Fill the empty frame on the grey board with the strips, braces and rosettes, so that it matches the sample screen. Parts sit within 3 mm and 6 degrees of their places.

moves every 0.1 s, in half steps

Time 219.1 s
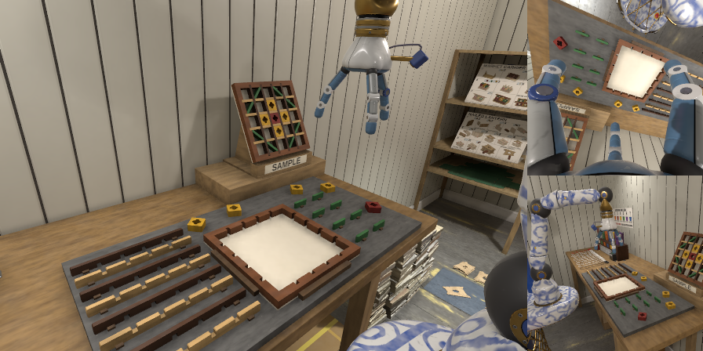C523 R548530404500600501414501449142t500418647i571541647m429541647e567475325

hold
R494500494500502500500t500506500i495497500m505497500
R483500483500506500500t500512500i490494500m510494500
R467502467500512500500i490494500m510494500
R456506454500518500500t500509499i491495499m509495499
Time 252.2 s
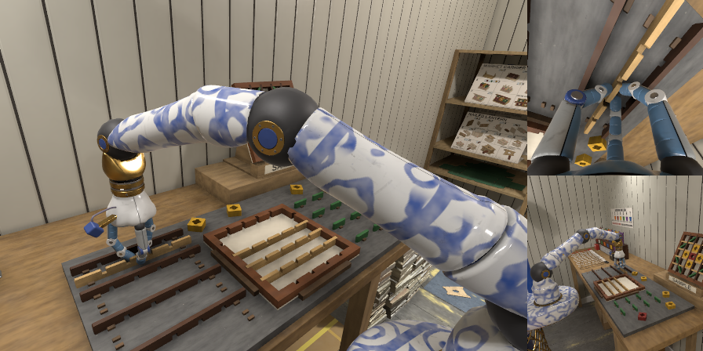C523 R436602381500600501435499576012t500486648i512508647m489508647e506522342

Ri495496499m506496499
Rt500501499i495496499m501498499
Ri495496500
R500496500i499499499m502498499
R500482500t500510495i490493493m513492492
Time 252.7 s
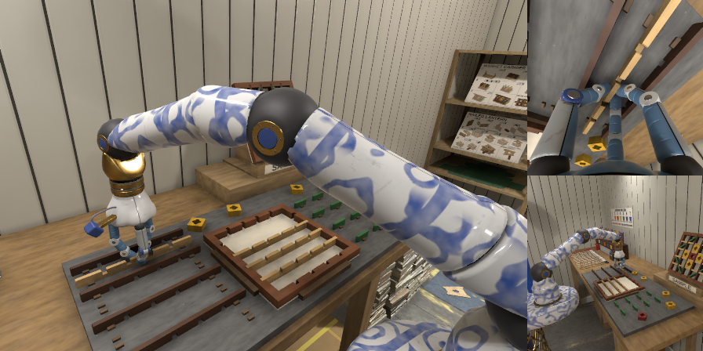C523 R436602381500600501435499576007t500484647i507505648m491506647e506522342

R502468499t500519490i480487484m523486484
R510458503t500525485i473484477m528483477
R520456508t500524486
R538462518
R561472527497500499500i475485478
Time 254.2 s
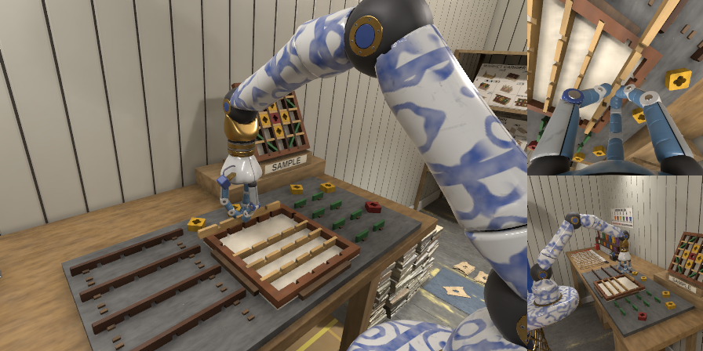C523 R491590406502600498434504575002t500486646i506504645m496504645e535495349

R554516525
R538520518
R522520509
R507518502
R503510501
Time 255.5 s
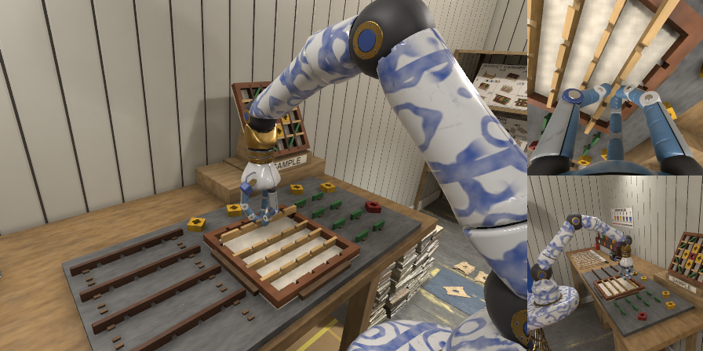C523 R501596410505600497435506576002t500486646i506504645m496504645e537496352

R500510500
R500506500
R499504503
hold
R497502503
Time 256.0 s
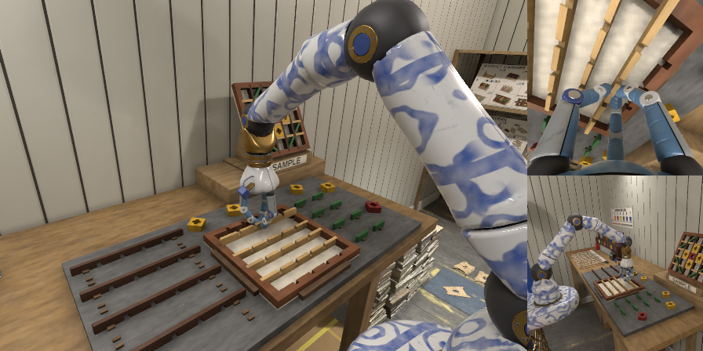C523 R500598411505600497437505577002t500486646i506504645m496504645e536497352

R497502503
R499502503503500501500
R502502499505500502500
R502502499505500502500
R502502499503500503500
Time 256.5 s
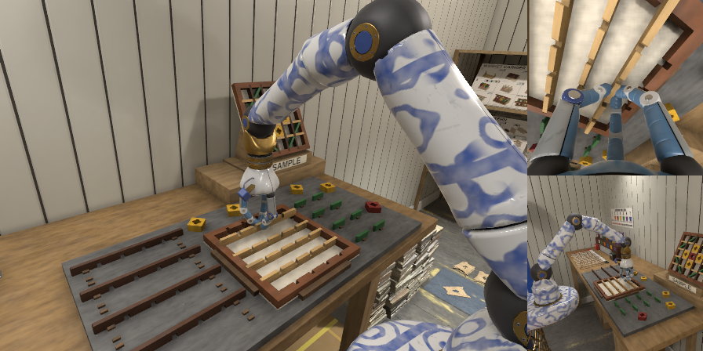C523 R500598411504600500437503577002t500486646i506504645m496504645e536496352

hold
hold
hold
R500504500
R500510500t500518491i480488485m520487485
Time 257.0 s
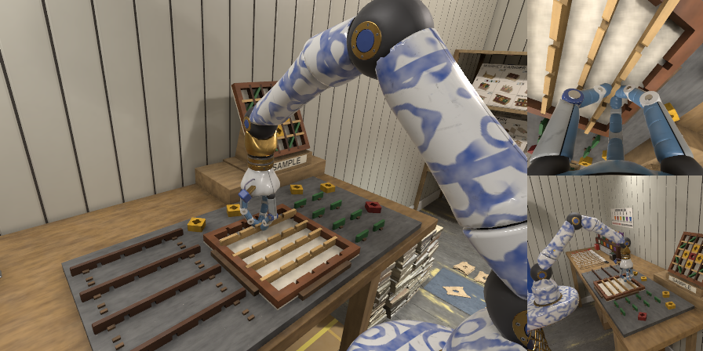C523 R500599411503600500436502577002t500486646i506504645m496504645e537496352

R500510500t500506498i493496496m507495496
R500510500t500499500i501500500m499500500
R499510498i501501500m499501500
R499508498t500502499i499499499m501499499
R500504500t500501499i499499499m501499499
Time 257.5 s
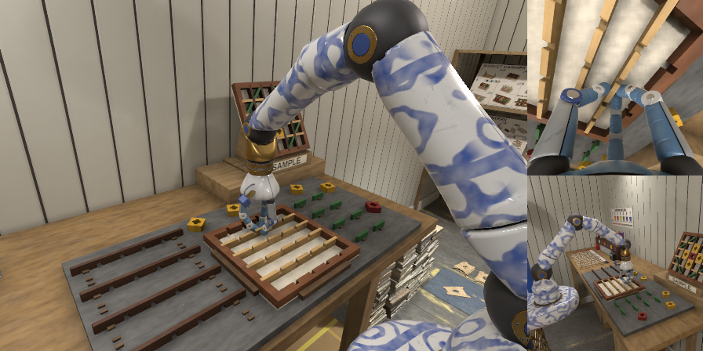C523 R500602411503600500436502577007t500484647i508505646m494506646e536497352

Rt500498499i502501499m498501499
Rt500492499i509505500m489505500
Rt500491499
Rt500494500i508504501
R500498500t500500501m495502501
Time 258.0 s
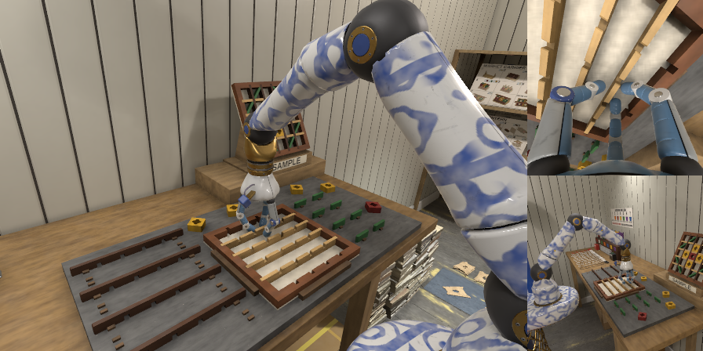C523 R500602411503600500436502577026t500475646i516510646m484510646e536497352

R500484500t500504501
R500468500
R502450499
R502444499
R500460500
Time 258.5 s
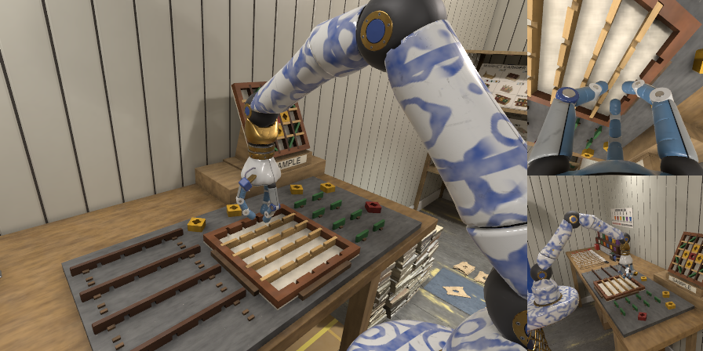C523 R500591411503600501436501577025t500479647i517510646m483510647e538493350

hold
hold
hold
hold
B506497500
B516493500
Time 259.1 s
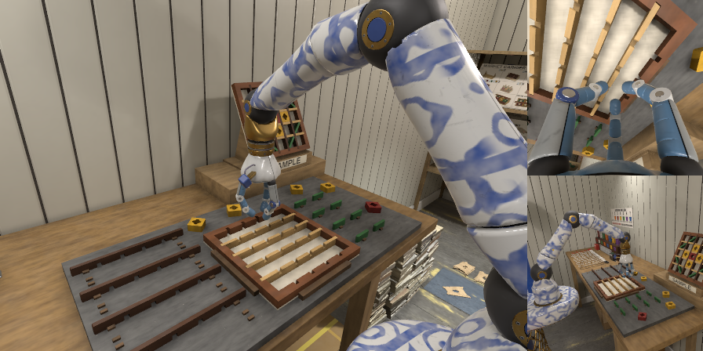C523 R500590411503600501436501577025t500479647i517510646m483510647e539493350

B523490500
B525490500
B521492500
B512495500
hold
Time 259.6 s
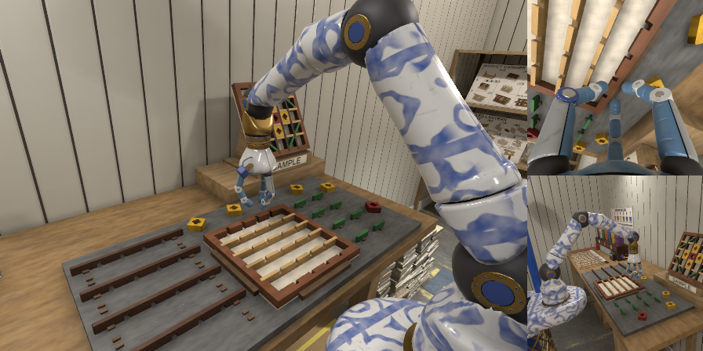C523 R498591423503600500437502577025t500479647i517510646m483510647e537493362

hold
hold
hold
hold
hold
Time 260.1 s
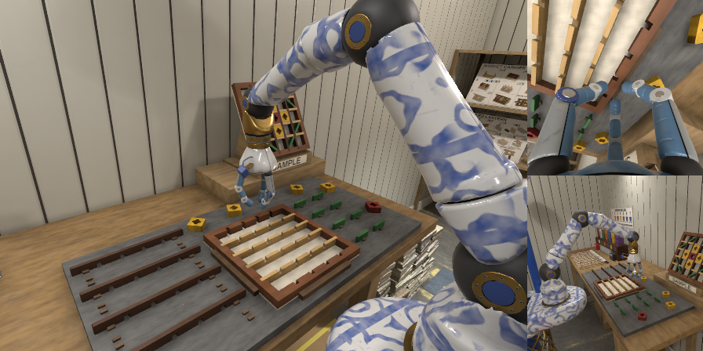C523 R498591423503600500436502577025t500479647i517510646m483510647e537493362

R497498492
R494496483
R487496464
R481498445
R473498425
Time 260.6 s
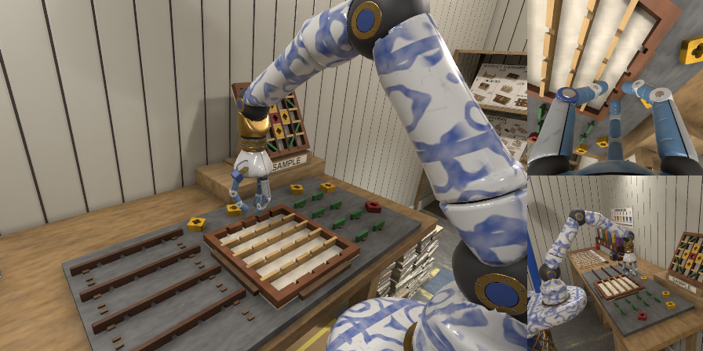C523 R496590416503600501436501577025t500479647i517510646m483510647e537490358

R470500409
R466500404499498503500
R465498402
R467498401
R468500405
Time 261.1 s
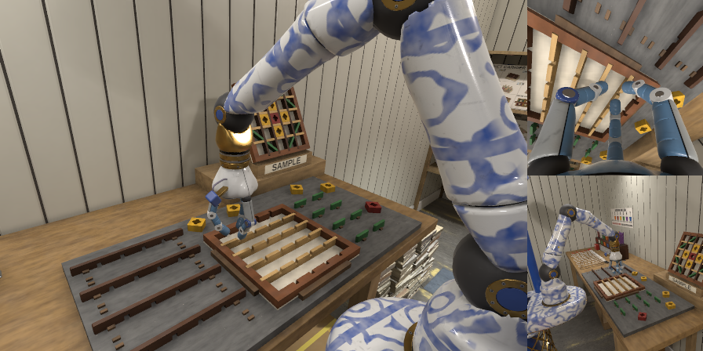C523 R486590387502600501436500577025t500479647i517510646m482510647e538484345

R466500404499498503500
R465500402499496503500
R468500403
R466500406
R467502408498500501500
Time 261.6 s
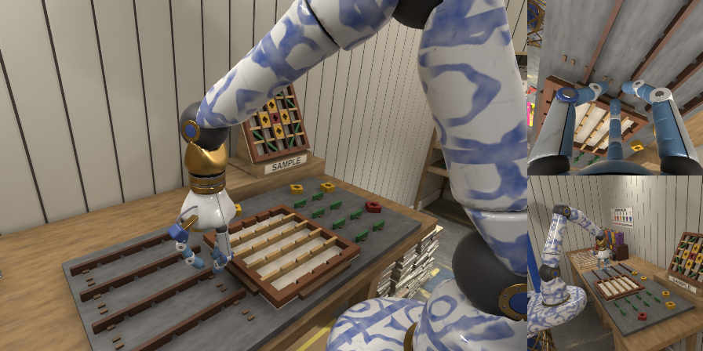C523 R477590360501600501435500576025t500479647i517510646m482510647e539482335

R468506411
R472510423
R477514436
R483518453
R488522466
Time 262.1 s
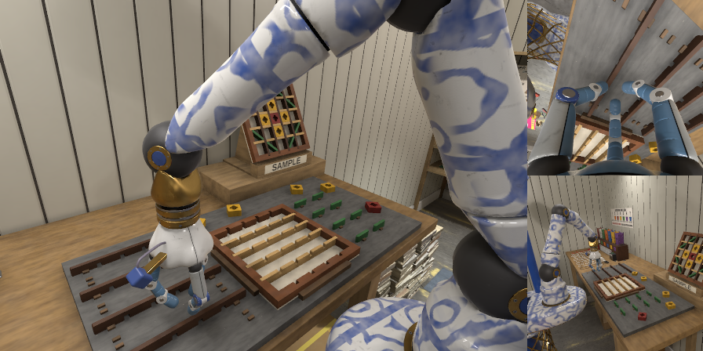C523 R471594342500600500435500576025t500479647i517510646m482510647e535483329

R493522481
R500518494
R502510499
hold
hold
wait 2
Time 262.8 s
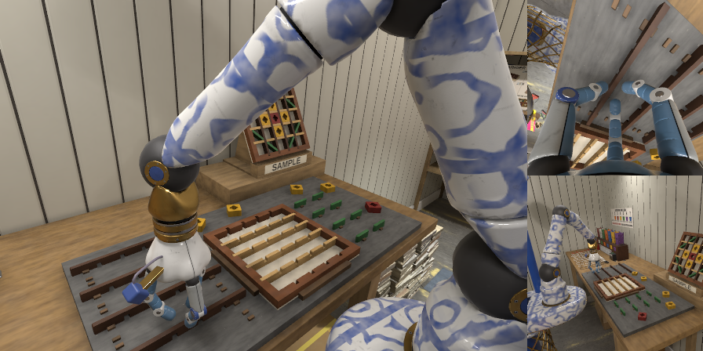C523 R470597341500600500434500576025t500479647i517510646m482510647e532484329

R501506502
R501512502503500501500
R501516502
R500516500t500504500i498499500m502498500
R500514500t500506500i496498500m504497500
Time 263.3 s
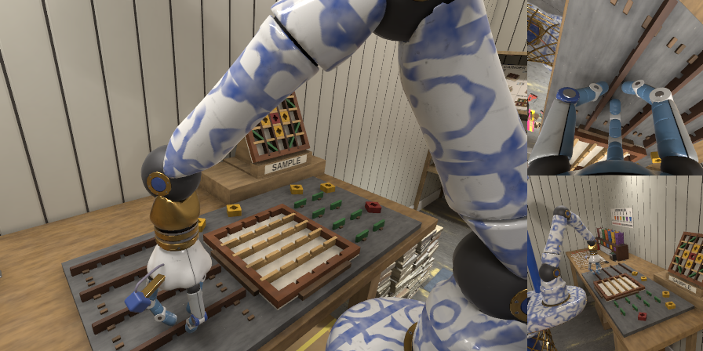C523 R470601341500600501434499576023t500481647i517510646m483510647e531485329

R500510500
Rt500506500i496497500m505497500
Rt500506500i496497500m505498500
Rt500501500i496497500m505497500
Rt500500499i495497500m505497500
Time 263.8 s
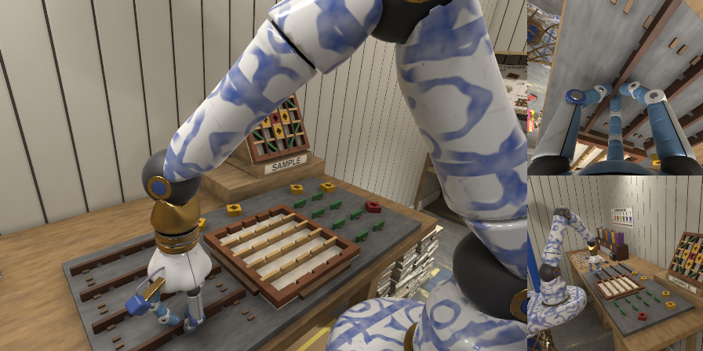C523 R470602341500600501434499576012t500486648i512507647m489507647e530485329

Ri495497499m505496499
Ri495496499m506496499
Ri499499499m506496499
R500496500t500511495i490493494m510493493
R500484500t500520490i481488486m519488485
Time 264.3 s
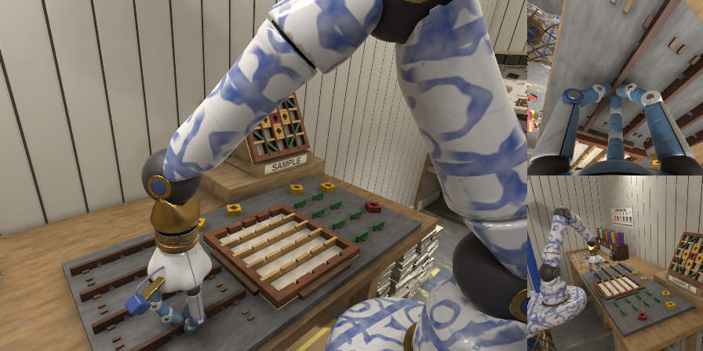C523 R470601341500600501434499576004t500485647i507505646m495505647e530485329

R500470500t500526484i473484478m525483477
R504462505500496500500
R507462513500490500500t500524485m525484477
R514468521499478498500
R518476527499468498500t500523486m525483478
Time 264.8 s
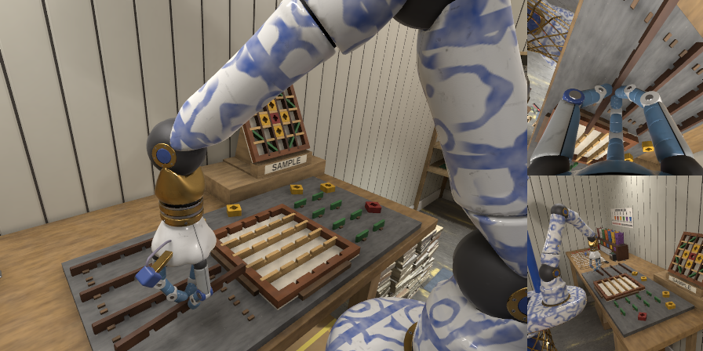C523 R472592344500600501426499567002t500487646i506505645m496505646e536482330

R522484532501466497500
R523488534501466497500
R523492534499466496500
R524494536499464496500
R524496536499464498500
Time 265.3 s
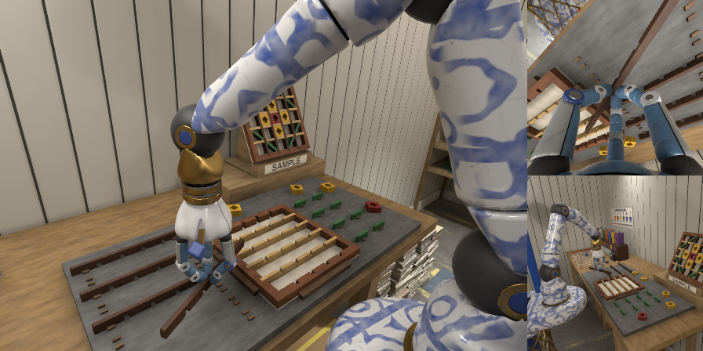C523 R479590354502600501408501538002t500487646i506505645m496505646e541480333

R524496536501466497500
R524496536501466497500
R523498534499466498500
R524500536499466498500
R524500536501466497500
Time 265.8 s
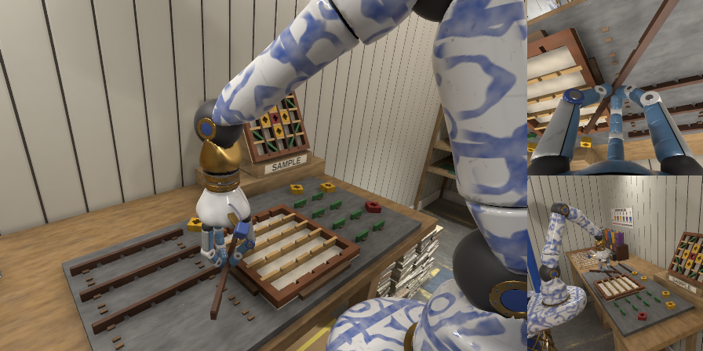C523 R485589364503600502400503506002t500487646i506505645m496505646e544480336

R524500536501466497500
R525500536501464497500
R525502536501464497500
R523502534499466498500
R523504534499466498500
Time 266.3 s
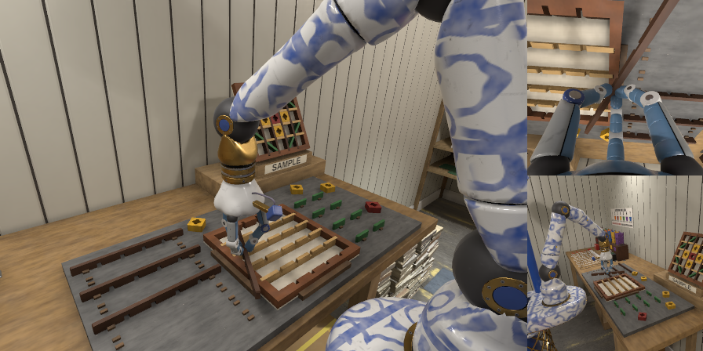C523 R492590374504600503404505473002t500487646i506505645m496505646e546480340

R524504536501466497500
R524506536501466497500
R523510534499466498500
R522514531499466498500
R518518526501468497500
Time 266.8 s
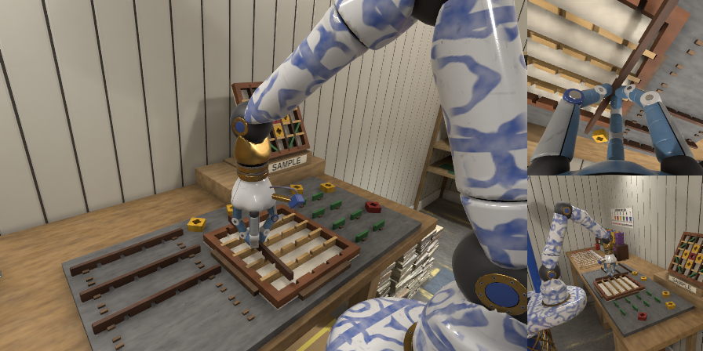C523 R498593384505600504418507443002t500487646i506505645m496505646e548480344

R510520516502476499500
R505516507502484499500
R501508502
R499502498500498500500
hold
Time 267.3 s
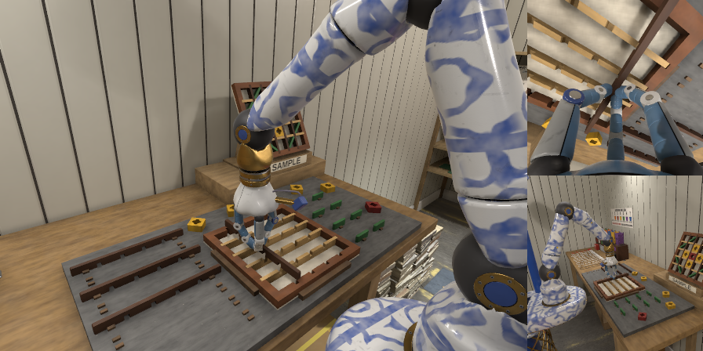C523 R498596385505600506425507435002t500487646i506505645m496505646e547481346

hold
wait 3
R502504499500502500500
R502508499498504501500
R500508500
R498506501
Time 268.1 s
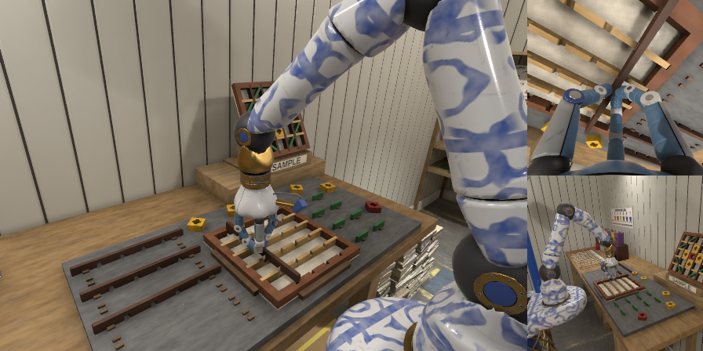C523 R499597385505600505423507436002t500487646i506505645m496505646e546482347

hold
R497502499
R497502497
R497502497
R499504498498500501500
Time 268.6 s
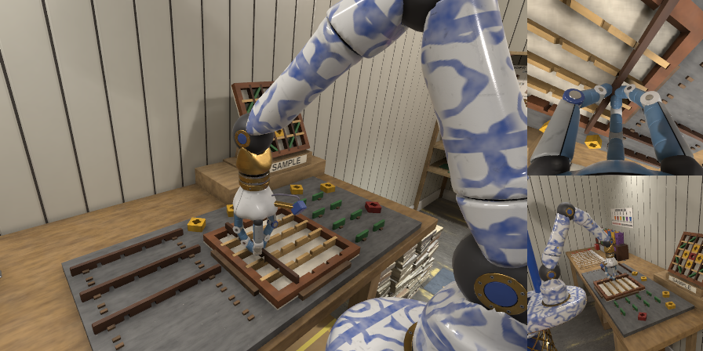C523 R498598384505600505423507436002t500487646i506505645m496505646e546482347

R501504502497500503500
R501504502498500505500
R503502501497500503500
hold
hold
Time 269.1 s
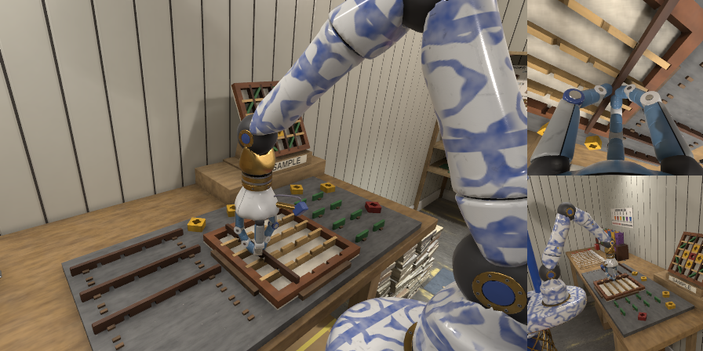C523 R498598385502600502423503436002t500487646i506505645m496505646e547482348

R500500500
hold
Rt500518490i480488485m519487484
Rt500506497i493495496m507495496
Rt500499500i501500500m499500500
Rt500499500i501501500m499500500
Rt500499500i501501500m499501500
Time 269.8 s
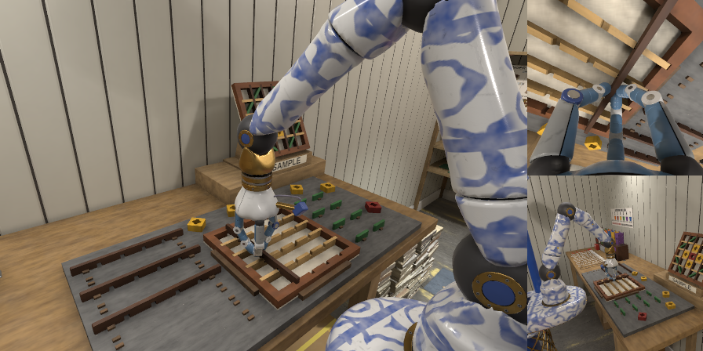C523 R498598385502600502423503436007t500484647i508506646m494506646e546482348

Rt500499499i502501499m499501499
Rt500495499i506503499m494503499
Rt500492499i508504500m490504500
Rt500494500i508503501m490504501
Rt500498500m493502501
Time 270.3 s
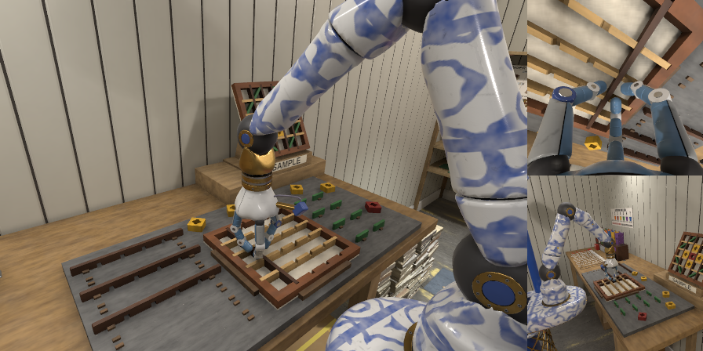C523 R498598385502600502423503436022t500477646i514509646m486510646e546482348

R500498500t500502501
R500488500
R497476499500502500500
R488472491500514500500t500501500
R478478485500526500500
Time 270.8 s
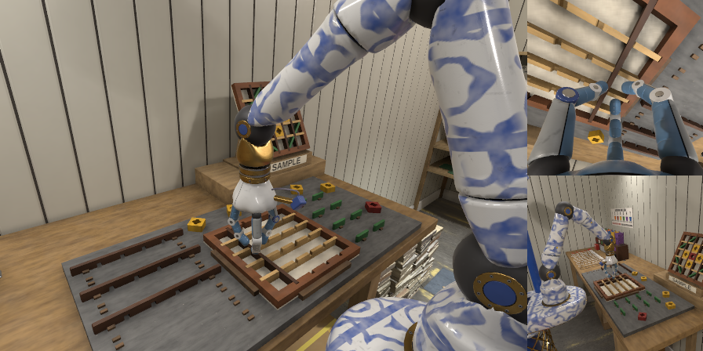C523 R497594383502600502419503442024t500479647i517510646m483510647e548481346

R470484481500532500500
R465490479500534500500
R464494477500534500500
R464496477501536502500
R464496477501536502500
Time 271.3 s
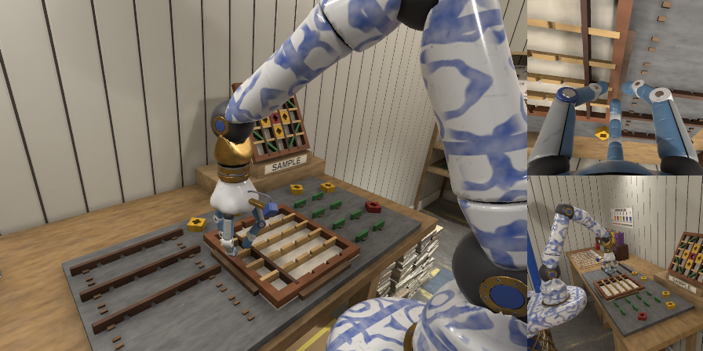C523 R487591377502600502404503472024t500479647i517510646m483510647e544482344

R464496477499536503500
R464498477498536501500e476506487
R464500477500536500500
R463500475501536502500
R464500477501536502500
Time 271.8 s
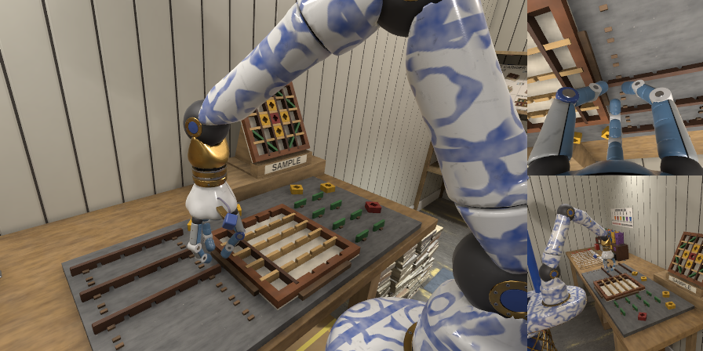C523 R477591370502600501400502506024t500479647i517510646m483510647e538483341

R465500479500534500500
R464500477499534503500
R464502477499536503500
R467502478500536500500
R464502477501536502500
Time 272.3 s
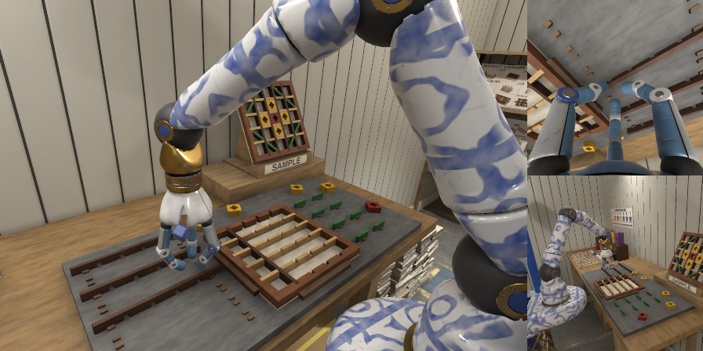C523 R468591365502600500407502536024t500479647i517510646m483510647e531486338

R464504477501534502500
R466506476501534502500
R467510478501536502500
R467516480501536502500
R472520482498532501500
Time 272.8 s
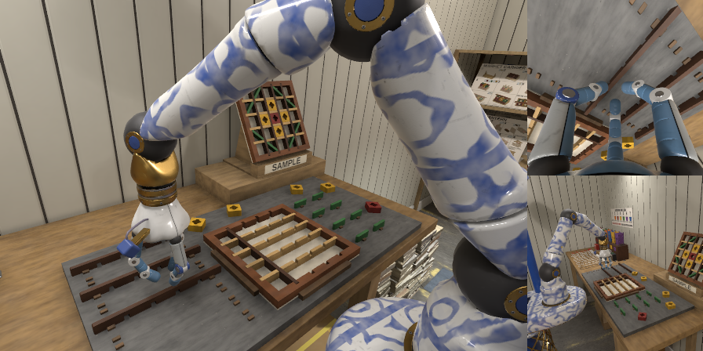C523 R459594358501600500424500565024t500479647i517510646m483510647e524490335

R484520491498526501500
R497516497501516502500
R500508500501508502500
hold
hold
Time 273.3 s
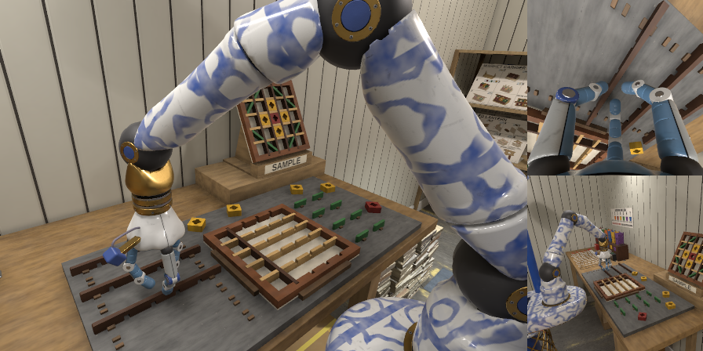C523 R456597357500600500435500576024t500479647i517510646m483510647e522492334

R502500499
hold
hold
hold
R500506500503500501500
R500512500
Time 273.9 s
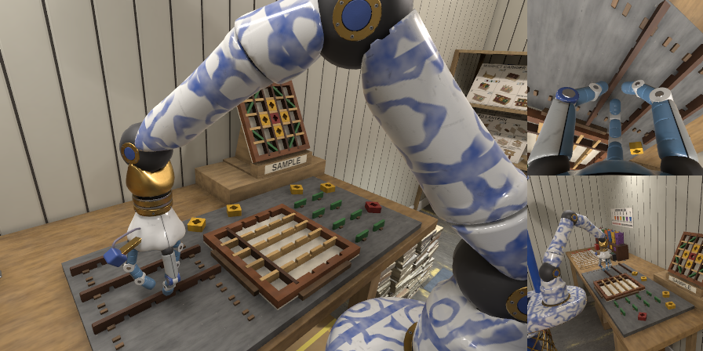C523 R457598357500600500434500576024t500479647i517510646m483510647e522492334

R500516500
R502516499t500503500i499499501m502499500
R502514499t500506500i497498501m504497500
R500510500i496498500
Rt500506500i495497500m504497500
